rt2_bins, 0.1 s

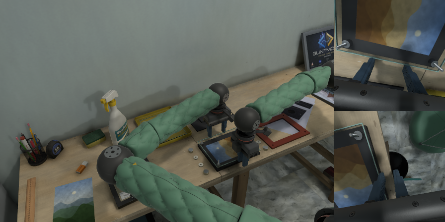R 521 50 32, -2 -1 -100, -100 3 1, 19. L 714 44 32, 1 0 -100, 3 100 0, 60. Camera -35 563 844, 75 -29 -60, -42 -90 -9

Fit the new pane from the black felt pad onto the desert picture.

0 126 128 130 128 128 128 210 130 128 129 128 128 128 116
